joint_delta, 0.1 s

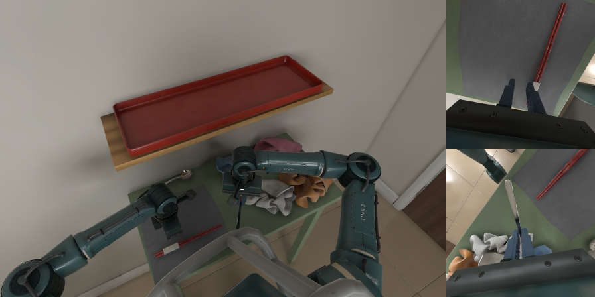R joints 99 49 -90 111 -82 94 -83, 422 -191 92, 0 0 -100, 56 83 0, 6. L joints 96 21 -95 97 91 -86 -14, 450 40 48, 6 1 -100, -100 -1 -6, 24. Torso joints 250. Base. Camera 53 44 836, 60 -29 -75, -44 -90 -1

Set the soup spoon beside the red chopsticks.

R500500500500500500500499 L506467498432471511472500 B500500500
